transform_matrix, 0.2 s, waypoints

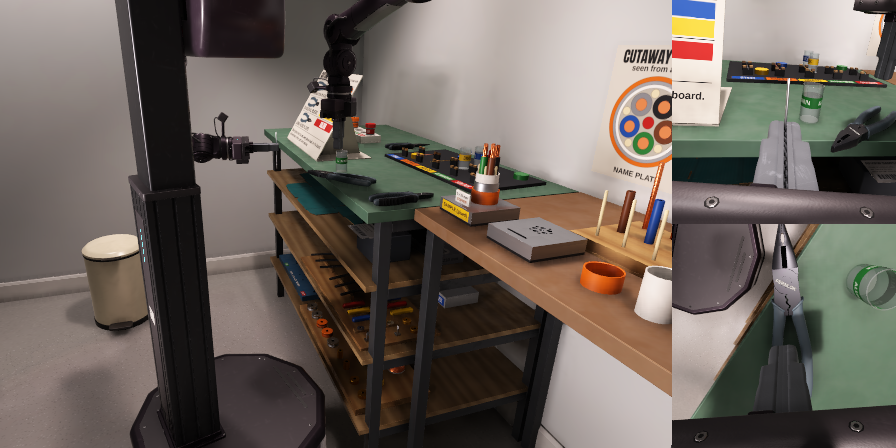R 360 44 950, 0 0 -100, 90 44 0, 0. L 260 234 918, 93 -36 0, -36 -93 0, 1. Base. Camera -317 -1005 1187, 51 79 -35, 84 -54 2
right matrix: -0.444 0.896 -0.003 0.360 0.896 0.444 0.001 0.044 0.002 -0.002 -1.000 0.950; gripper: 0.000
left matrix: 0.006 -0.364 0.931 0.260 0.003 -0.931 -0.364 0.234 1.000 0.005 -0.004 0.918; gripper: 0.001
base: 0.000 0.000 0.000

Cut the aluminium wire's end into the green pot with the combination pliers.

right matrix: -0.444 0.896 -0.001 0.359 0.896 0.444 -0.001 0.044 -0.001 -0.001 -1.000 0.951
left matrix: 0.004 -0.364 0.931 0.259 0.005 -0.931 -0.364 0.234 1.000 0.006 -0.002 0.918; gripper: 0.000
base: 0.020 -0.021 0.000
